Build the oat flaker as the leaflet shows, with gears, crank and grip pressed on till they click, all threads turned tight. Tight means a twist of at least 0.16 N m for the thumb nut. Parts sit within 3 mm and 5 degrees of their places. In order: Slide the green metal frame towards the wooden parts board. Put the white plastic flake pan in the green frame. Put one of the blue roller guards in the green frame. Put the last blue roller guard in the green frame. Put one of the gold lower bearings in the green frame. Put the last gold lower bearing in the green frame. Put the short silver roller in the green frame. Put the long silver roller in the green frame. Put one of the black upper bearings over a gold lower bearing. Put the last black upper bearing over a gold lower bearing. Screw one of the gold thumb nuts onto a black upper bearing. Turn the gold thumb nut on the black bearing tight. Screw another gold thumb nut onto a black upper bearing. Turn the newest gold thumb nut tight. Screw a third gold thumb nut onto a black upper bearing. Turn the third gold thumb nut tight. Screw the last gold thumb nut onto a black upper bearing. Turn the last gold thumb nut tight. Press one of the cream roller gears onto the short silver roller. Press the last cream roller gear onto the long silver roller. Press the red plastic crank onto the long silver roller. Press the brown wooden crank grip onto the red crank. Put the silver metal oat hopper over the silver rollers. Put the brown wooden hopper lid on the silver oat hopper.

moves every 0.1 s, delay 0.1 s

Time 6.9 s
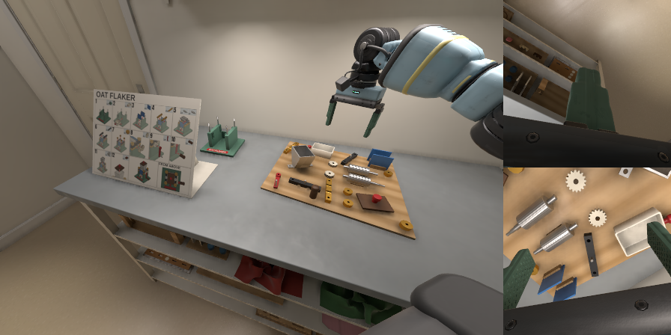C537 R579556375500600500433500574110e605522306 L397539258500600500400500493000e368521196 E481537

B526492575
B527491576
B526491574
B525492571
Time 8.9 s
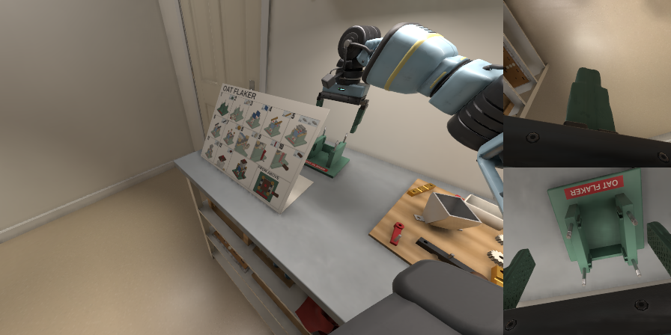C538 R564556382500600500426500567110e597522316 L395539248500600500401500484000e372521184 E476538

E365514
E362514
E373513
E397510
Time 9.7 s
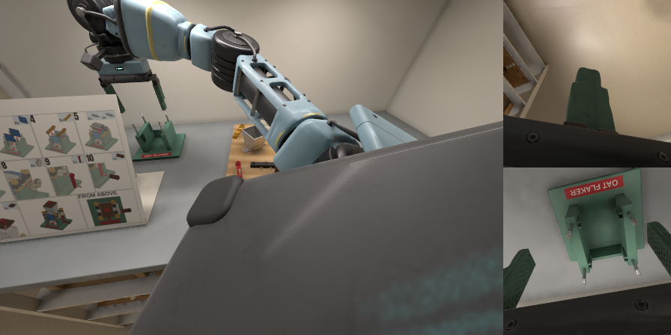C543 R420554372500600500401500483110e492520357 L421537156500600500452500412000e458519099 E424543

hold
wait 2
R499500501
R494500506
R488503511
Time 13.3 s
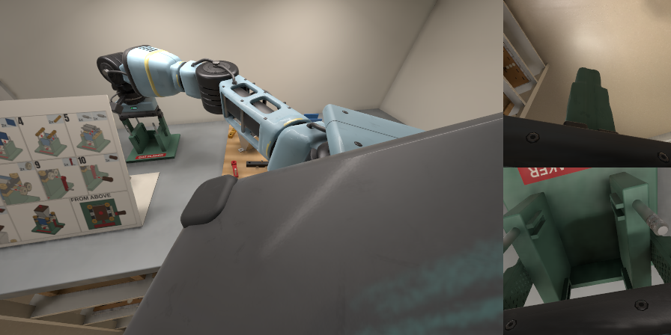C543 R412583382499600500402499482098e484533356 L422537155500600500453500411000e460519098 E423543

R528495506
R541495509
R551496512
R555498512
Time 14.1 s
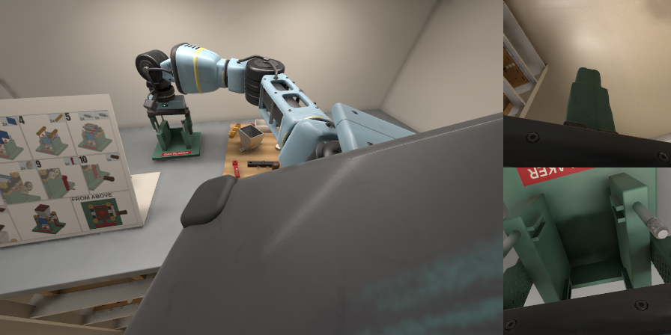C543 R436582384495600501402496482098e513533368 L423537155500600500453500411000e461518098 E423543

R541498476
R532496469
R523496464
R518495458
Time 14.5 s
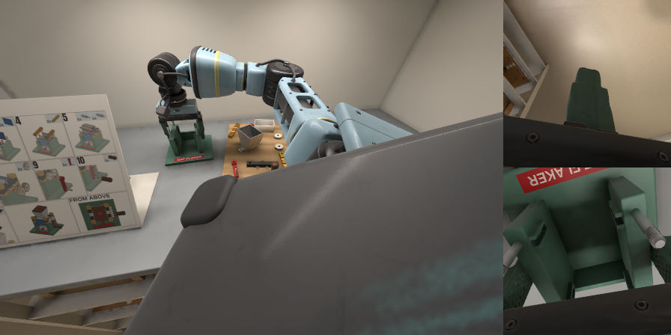C543 R447583375498600502402499482099e525536370 L423537155500600500453500411000e461518097 E423543

R515495454
R513494452
R510493451
R507492451
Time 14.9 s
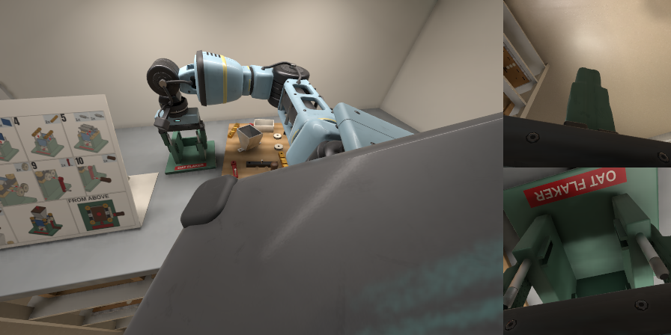C543 R452584360499600502401499484098e528537370 L423536155500600500453500411000e460518097 E423543

R507491452e495492498
R506490453e492492499
R507490453
R506489454
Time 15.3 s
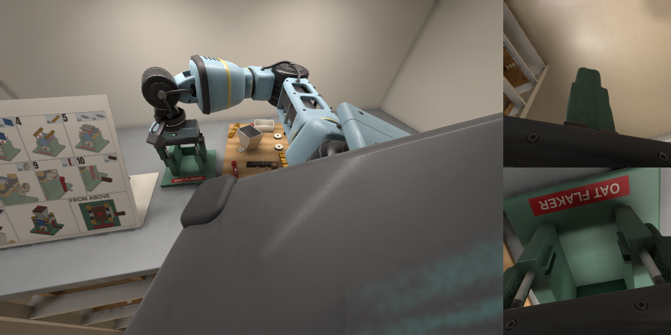C543 R455585344499600501401500485098e527536370 L422537155500600500453500411000e460518097 E423543

R506489456
R506489456
R506489456
R507489456e480487496
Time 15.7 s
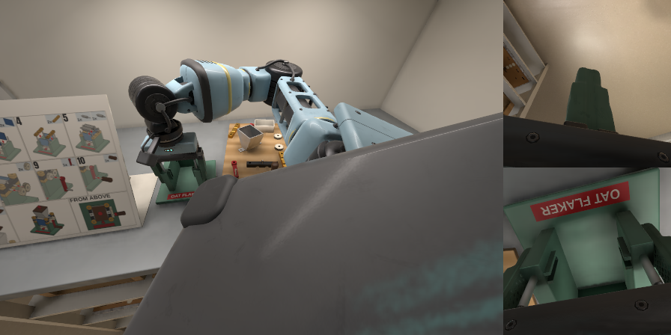C543 R458585328500600500401500484098e523535370 L423537155500600500453500411000e460519097 E423543

R507489456
R509489457
R515490465
R521491473
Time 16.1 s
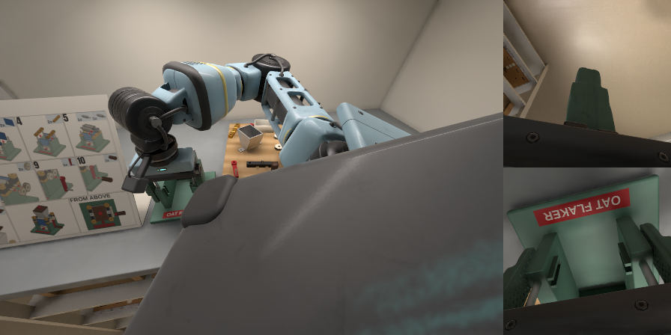C543 R461585313500600500401500483098e514532368 L423537155500600500453500411000e460518097 E423543

R520493483
R516495491
R511495496
hold
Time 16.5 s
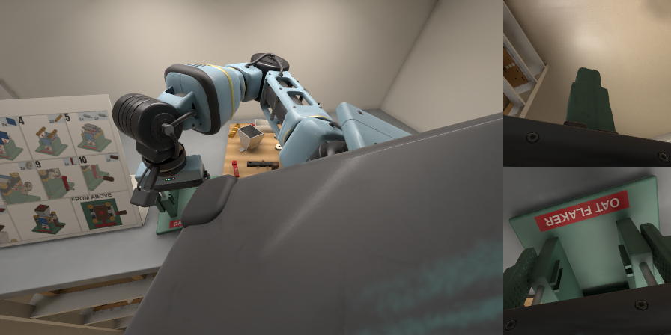C543 R466585308500600500402500480099e514531368 L423537155500600500453500411000e461519098 E423543

hold
hold
R502498500500502500500
R500500500500500500511
hold
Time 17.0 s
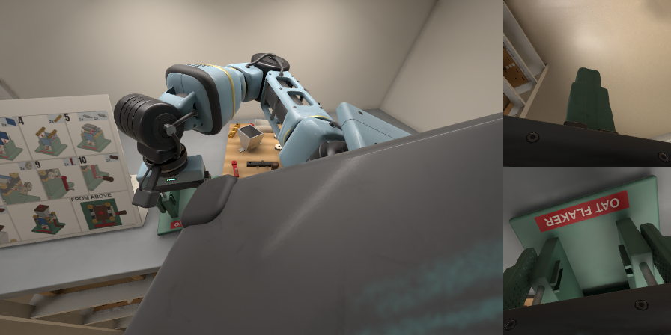C543 R466585308500600500402500480099e514532369 L422537155500600500453500412000e460519098 E423543

R499500500
hold
R499499502500500500500
R498497509500498500500
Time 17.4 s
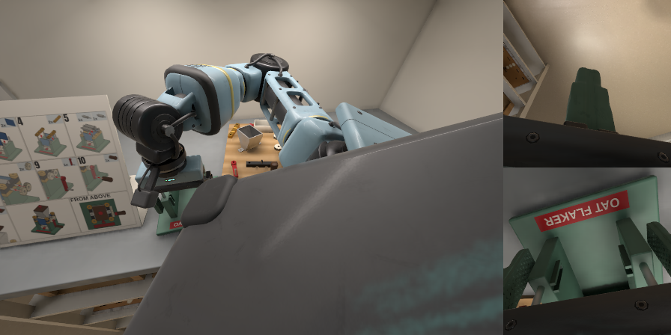C543 R466585308500600500402500479110e513532369 L422537155500600500453500411000e460519098 E423543

R496496517500495500500
R495497522500496500500
R495499525500498500500
R494500523
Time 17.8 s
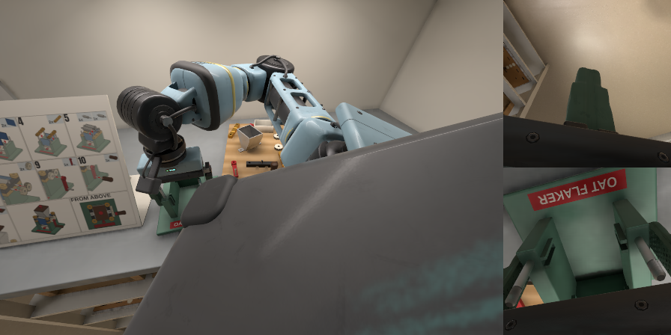C543 R464584314500600500403500475110e517533370 L422537155500600500453500411000e460519098 E423543

R495500519
R497500511
hold
hold
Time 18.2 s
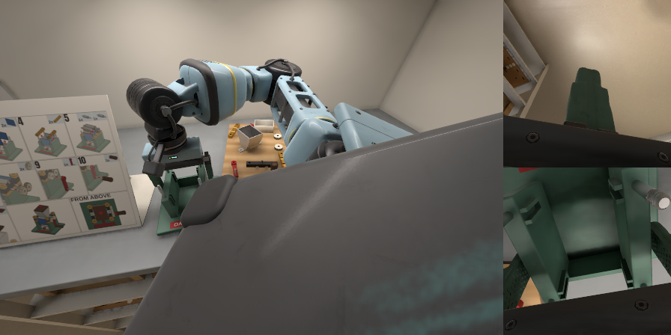C543 R462584322500600500403500474110e522535371 L422537155500600500453500411000e460519098 E423543

R500500500500500500460
R500500500500500500460
R500500500500500500460
R501500500500500500490
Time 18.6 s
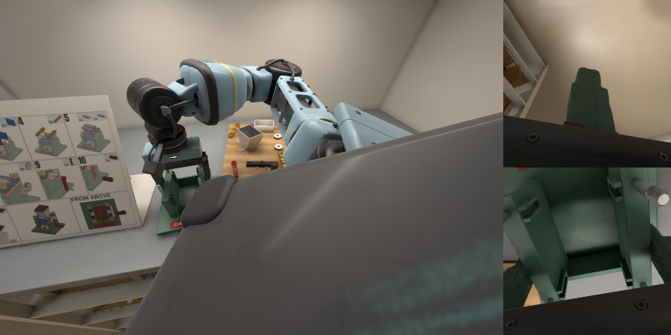C543 R462584322500600500403500474098e522535371 L422537155500600500453500411000e460519098 E423543

R500500500500500500490
R500500500500500500490
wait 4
R501497494500501500500
R502495487500503500500e493491498
R503494478500505500500
R504494471499505500500
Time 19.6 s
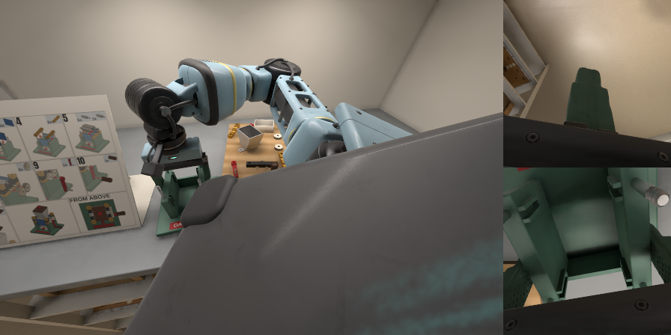C543 R462584321500600501403500475098e521534369 L422537155500600500453500411000e460519097 E423543

R506493467498504500500
R508494469498504499500
R508496476
R506498482497500500500
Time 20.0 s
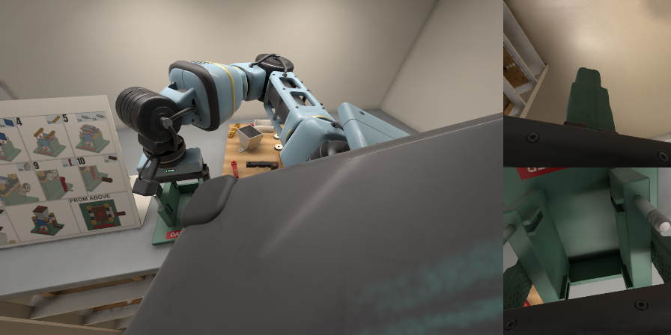C543 R465584312500600502401500483098e516532369 L422537155500600500453500411000e460519097 E423543

hold
hold
R503497491
hold
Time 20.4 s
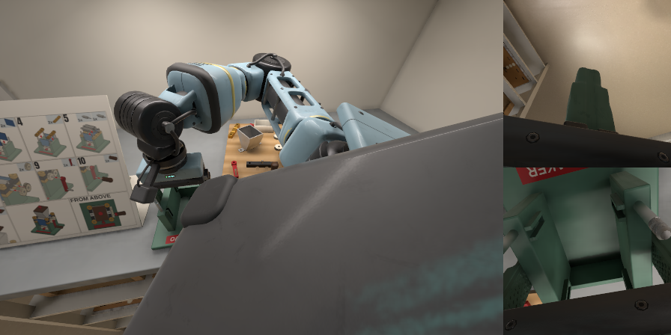C543 R466584310500600501401500483098e515532368 L422537155500600500453500411000e460519097 E423543

R503497493
R506496494
R510495495
R513496497
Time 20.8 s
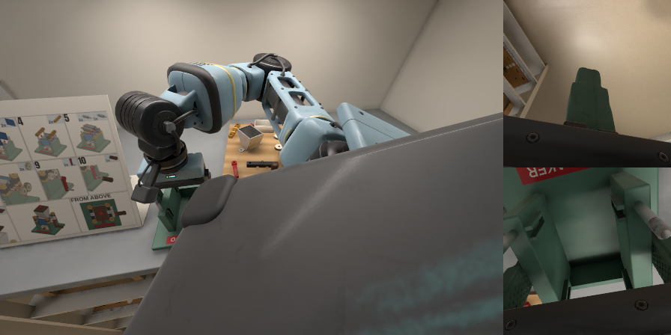C543 R466584310500600500401500483098e515532369 L422537155500600500453500411000e461519097 E423543

R515497499
hold
hold
hold
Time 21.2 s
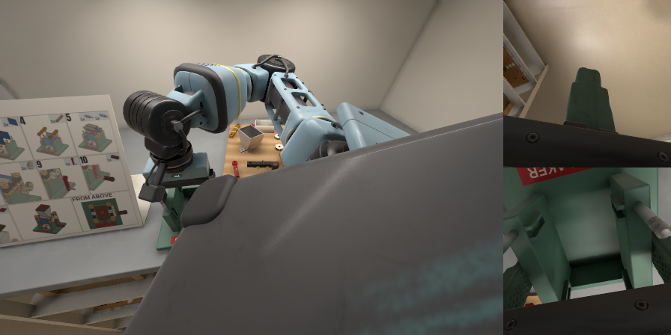C543 R469584310500600500402500482098e518532370 L422537155500600500453500411000e461519098 E423543

hold
R503498500500500500500
R500499500500500500512
R499500500
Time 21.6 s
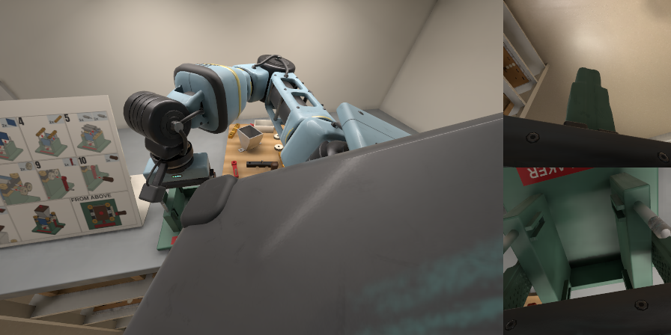C543 R469584310500600500402500483098e517533370 L422537155500600500453500411000e460519098 E423543

hold
hold
hold
hold
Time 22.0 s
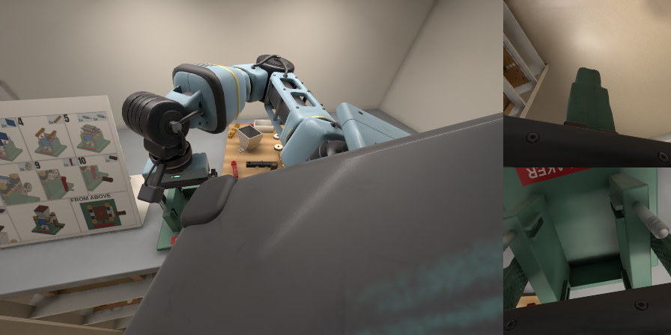C543 R468585310500600500402500483110e517533370 L422537155500600500453500411000e460519098 E423543

R500489500
R500478501
R499472502500502500500
R498468504500504500500
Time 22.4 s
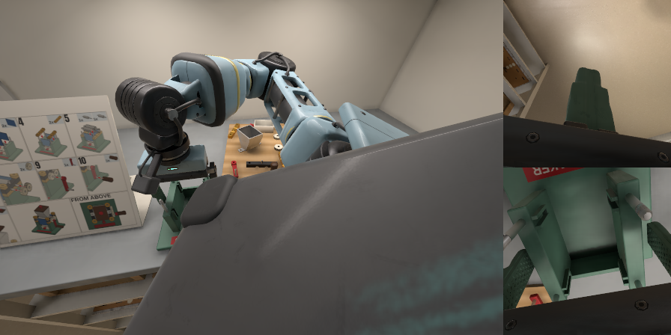C543 R468578310500600500401500483110e517531369 L422537155500600500453500411000e460519098 E423543

R496459508500509500500e502484497
R494451513500514500460e503480496
R490450521500518500460
R486456531500521500460
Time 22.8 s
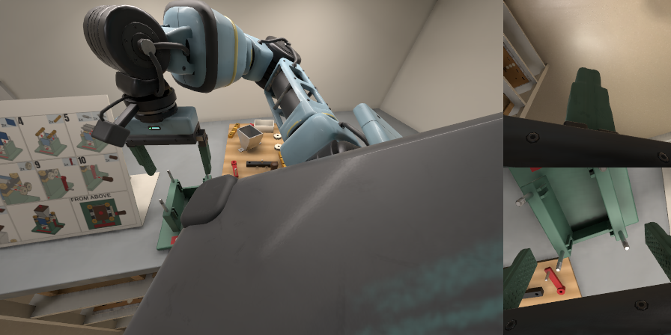C543 R466559315500600500400500500099e518525368 L422537155500600500453500411000e460519098 E423543

R480473543500523500460
R476490552500524500460
R475502556500525499471
R475507557501526500500
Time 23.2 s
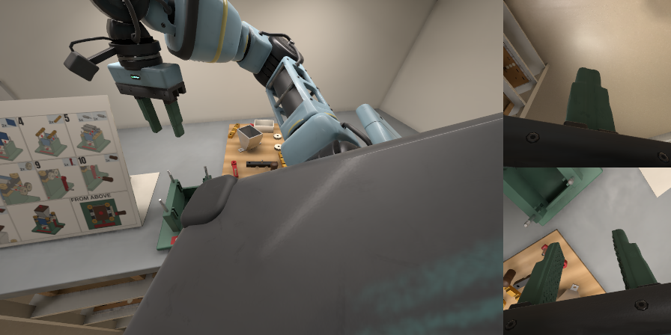C543 R457549334500600499406500534041e519524368 L422537155500600500453500411000e460519098 E423543

R474509557501527500500e496503500
R474509556501526500500e493498498
R474509556501525500500
R473510557501525501500
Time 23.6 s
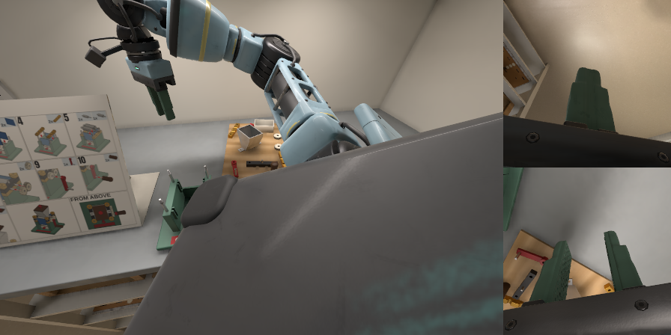C543 R446551358500600498427501568034e518524368 L423537155500600500453500411000e460518098 E423543

R473514556502524500500
R475519553502522500500
R479527545501519500500
R483532537501515500500
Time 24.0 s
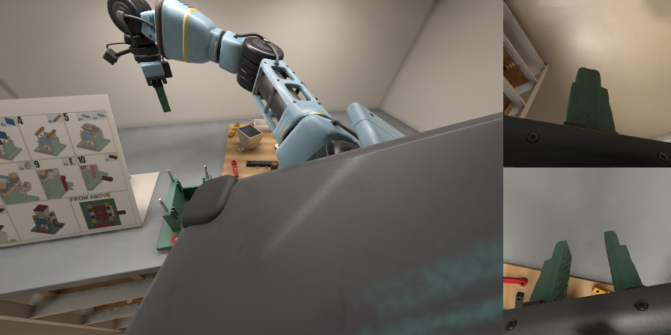C543 R435557382500600498455501589034e508524366 L423536155500600500453500411000e460518098 E423543

R488529526502510501500
R493523515502506501500
R497513506501503500500
hold
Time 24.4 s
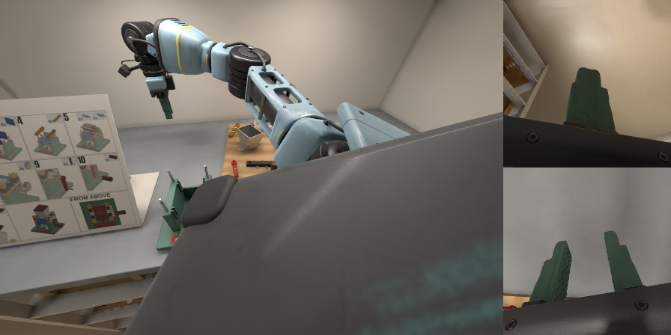C543 R430568391499600499468501595034e501527364 L423536155500600500453500411000e460518098 E423543

hold
hold
B500500499
B501502491
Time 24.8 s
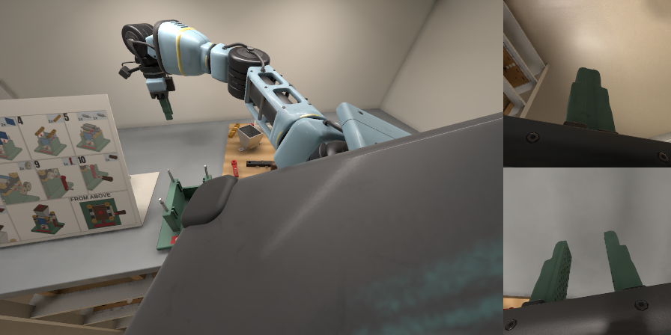C543 R430568391499600499468500595034e501528364 L423536155500600500453500411000e460518098 E423543

B503505476
B506509460
R499500500 B508512447
B509513439
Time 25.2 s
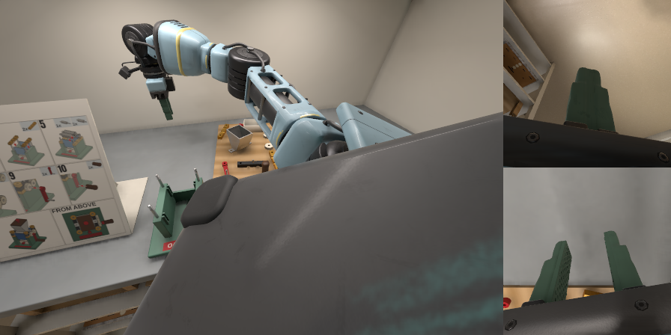C543 R430569391499600500468500595034e499528364 L423536155500600500453500411000e463518097 E423543

B510514434
B510514434
B509513438
B508511448
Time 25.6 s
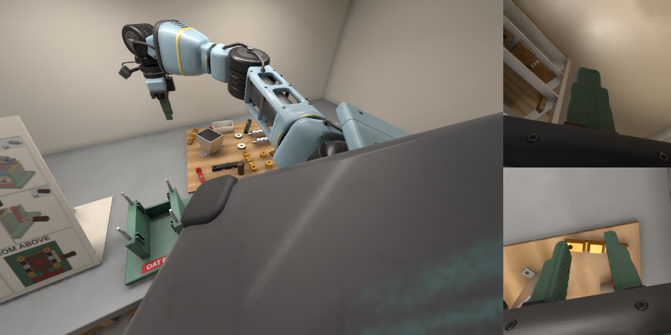C543 R430568392499600499468500595034e498528364 L423537155500600500453500412000e464518097 E423543

B506508461
B503505476
hold
hold
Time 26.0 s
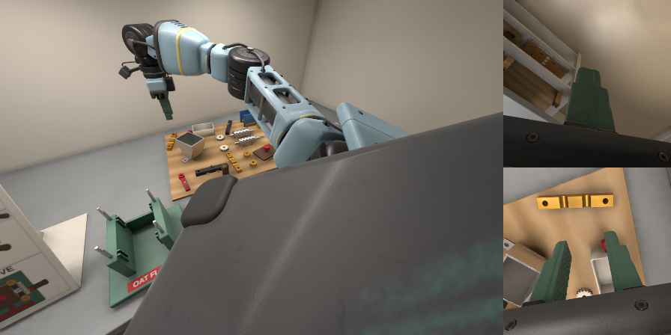C543 R430569392499600499468500595034e501528364 L423537155500600500453500411000e461518098 E423543

hold
hold
hold
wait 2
E512500
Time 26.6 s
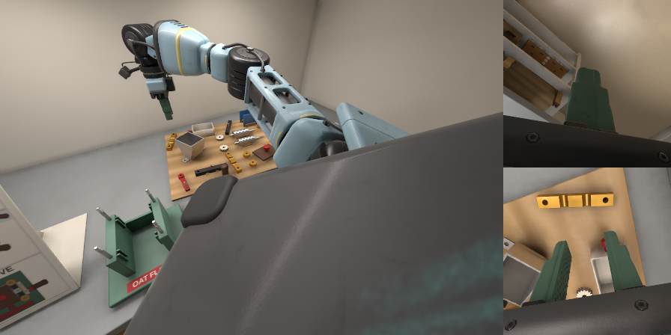C543 R430568392499600500468500595034e501528364 L423536155500600500453500411000e460518098 E423543

E538501
E572502
E599502
E609502
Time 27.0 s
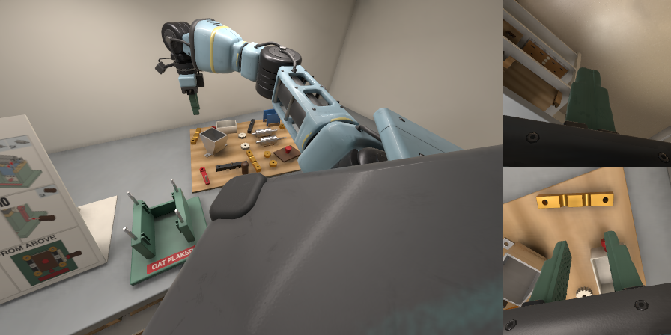C543 R462568402499600500487500599034e526528362 L410536172500600500438500422000e436518108 E434543

E598502
E570502
hold
hold
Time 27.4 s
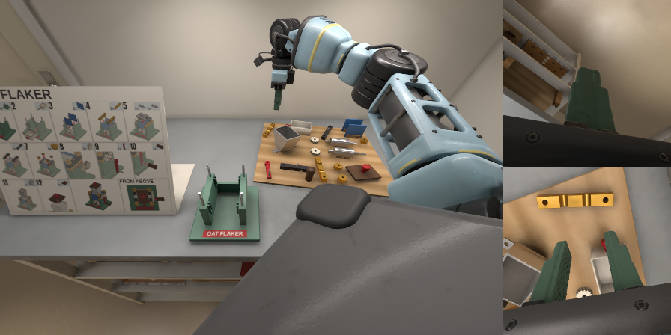C544 R532568405499600500526500597034e576528343 L395536212500600500412500452000e394518144 E456544

hold
hold
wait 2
R501501500500500499500
R507506501499500495500
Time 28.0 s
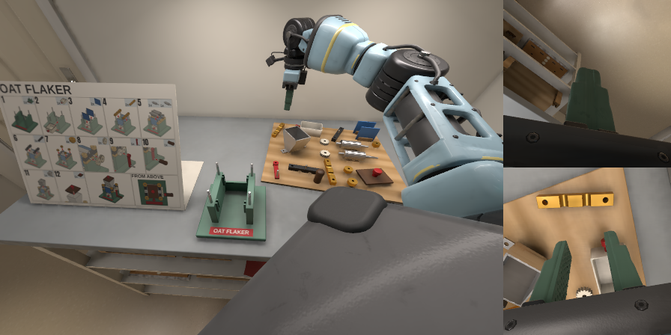C544 R537568404499600500529500596034e579527341 L394536216500600500411500455000e392518147 E458544

R514512503497500490500
R519516504495501486500
R521517504495501483500
R519516503496500485500
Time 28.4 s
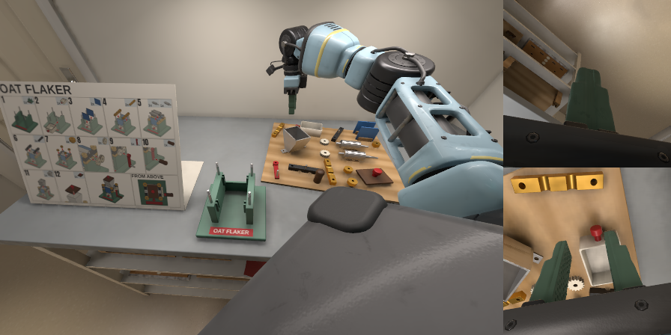C544 R544574405516599495530500595034e575528342 L394536216500600500411500455000e392518147 E458544

R514512502497500490500
R508506501498500495500
hold
R500500500
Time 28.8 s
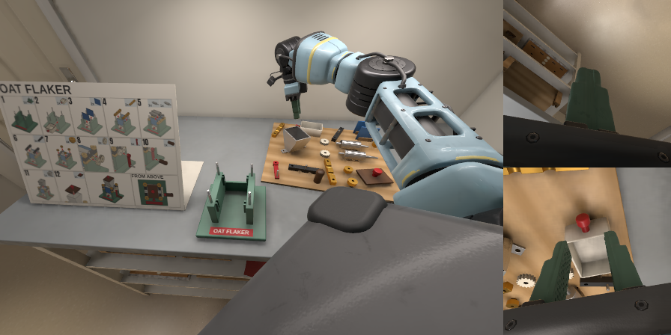C544 R549578406528595491530500595034e569530343 L394536216500600500411500455000e392518147 E458544

hold
R500502500
R499510499
R499518499
R501524498
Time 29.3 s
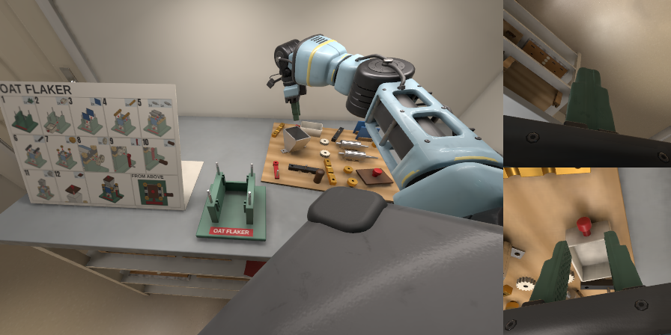C544 R549581406528595491530500595034e569531343 L394536216500600500411500455000e392518147 E458544

R502525498
R503521498500499500500
R502514499
R502507500
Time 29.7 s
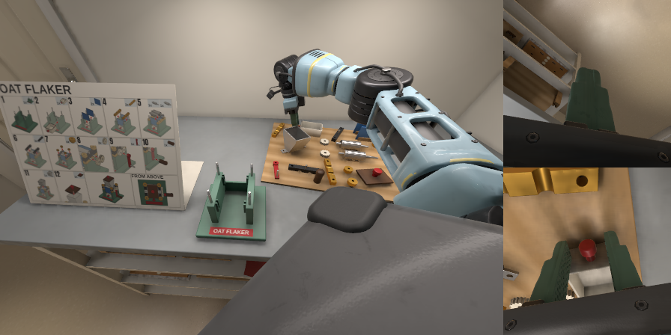C544 R550591405529595491529500596034e572535343 L394536216500600500411500455000e391518147 E458544

hold
hold
R500499500500500500466
hold
R500500500
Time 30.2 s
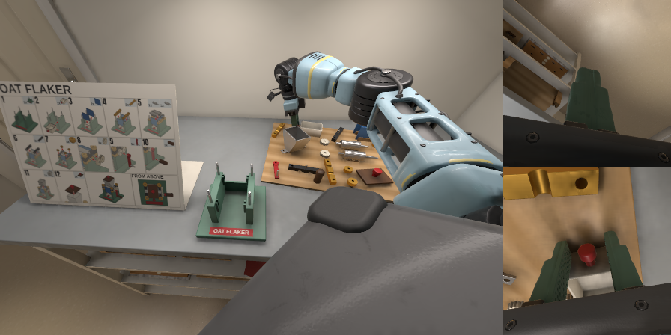C544 R550592405528595491529500596033e572536343 L394536216500600500411500455000e392518147 E458544

hold
hold
hold
R499489498500499500500
R498477496500496501500
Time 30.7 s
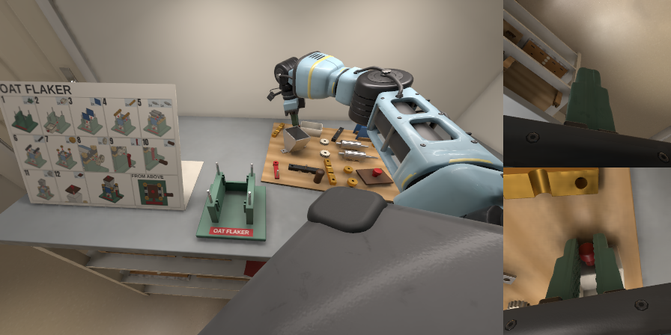C544 R550591405528595491529500596014e572536343 L394536216500600500411500455000e392518147 E458544

R496464490500491502500
R493456481499486503500
R489458470498481504500
R485465459498477505500e530488490
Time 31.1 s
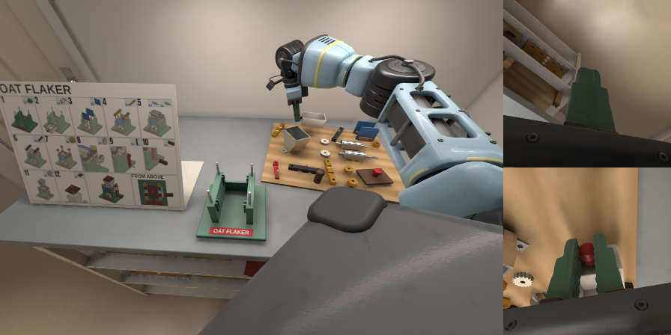C544 R548577400527596495516501599014e579530341 L394536216500600500411500455000e392518147 E458544

R481475452498475505500e529492489
R479482447498473505500
R479486445499471504500
R478487444499470504500
